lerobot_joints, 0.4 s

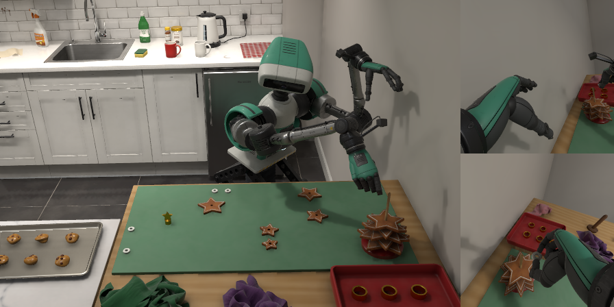R joints 122 34 -81 46 67 -77 66, 755 -330 231, 30 29 -91, 69 -73 -1, 7, tips 17 31 106, 18 63 107, 6 45 65, -10 42 58, -22 41 52. L joints 95 -8 -16 102 10 -108 38, 547 4 391, 51 -38 -77, -84 -6 -53, 96, tips 15 12 123, 21 -106 124, 4 -106 125, -12 -107 122, -28 -104 102. Torso joints 167. Base. Camera 1371 -1542 1093, -63 61 -49, 70 71 -3
{"right_j1.pos": 122.2, "right_j2.pos": 33.5, "right_j3.pos": -81.1, "right_j4.pos": 45.7, "right_j5.pos": 67.2, "right_j6.pos": -77.1, "right_j7.pos": 65.7, "right_grip.pos": 8, "right_thumb_x.pos": 17.4, "right_thumb_y.pos": 31.5, "right_thumb_z.pos": 106.2, "right_index_x.pos": 17.8, "right_index_y.pos": 62.6, "right_index_z.pos": 107.2, "right_middle_x.pos": 6.2, "right_middle_y.pos": 44.9, "right_middle_z.pos": 64.8, "right_ring_x.pos": -10.5, "right_ring_y.pos": 41.8, "right_ring_z.pos": 57.5, "right_little_x.pos": -22.0, "right_little_y.pos": 41.5, "right_little_z.pos": 52.2, "left_j1.pos": 94.6, "left_j2.pos": -8.4, "left_j3.pos": -16.2, "left_j4.pos": 101.5, "left_j5.pos": 9.9, "left_j6.pos": -108.0, "left_j7.pos": 37.6, "left_grip.pos": 100, "left_thumb_x.pos": 15.2, "left_thumb_y.pos": 12.0, "left_thumb_z.pos": 123.1, "left_index_x.pos": 21.1, "left_index_y.pos": -105.7, "left_index_z.pos": 124.2, "left_middle_x.pos": 4.0, "left_middle_y.pos": -106.3, "left_middle_z.pos": 125.3, "left_ring_x.pos": -12.5, "left_ring_y.pos": -106.9, "left_ring_z.pos": 121.5, "left_little_x.pos": -28.1, "left_little_y.pos": -104.4, "left_little_z.pos": 102.2, "t1.pos": 166.6, "forward.pos": 0.0, "left.pos": 0.0, "turn_left.pos": 0.0}

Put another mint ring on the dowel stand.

{"right_j1.pos": 121.8, "right_j2.pos": 29.2, "right_j3.pos": -80.5, "right_j4.pos": 38.9, "right_j5.pos": 67.2, "right_j6.pos": -74.6, "right_j7.pos": 62.6, "right_grip.pos": 0, "right_thumb_x.pos": 17.6, "right_thumb_y.pos": 34.2, "right_thumb_z.pos": 104.5, "right_index_x.pos": 18.4, "right_index_y.pos": 59.5, "right_index_z.pos": 106.1, "right_middle_x.pos": 6.2, "right_middle_y.pos": 44.9, "right_middle_z.pos": 64.7, "right_ring_x.pos": -10.6, "right_ring_y.pos": 41.9, "right_ring_z.pos": 57.4, "right_little_x.pos": -21.7, "right_little_y.pos": 41.5, "right_little_z.pos": 52.1, "left_j1.pos": 94.6, "left_j2.pos": -8.4, "left_j3.pos": -16.1, "left_j4.pos": 101.5, "left_j5.pos": 10.0, "left_j6.pos": -107.9, "left_j7.pos": 37.6, "left_grip.pos": 100, "left_thumb_x.pos": 15.1, "left_thumb_y.pos": 12.0, "left_thumb_z.pos": 123.1, "left_index_x.pos": 21.1, "left_index_y.pos": -105.7, "left_index_z.pos": 124.2, "left_middle_x.pos": 4.0, "left_middle_y.pos": -106.2, "left_middle_z.pos": 125.3, "left_ring_x.pos": -12.5, "left_ring_y.pos": -106.9, "left_ring_z.pos": 121.5, "left_little_x.pos": -28.1, "left_little_y.pos": -104.4, "left_little_z.pos": 102.2, "t1.pos": 166.6, "forward.pos": 0.0, "left.pos": 0.0, "turn_left.pos": 0.0}
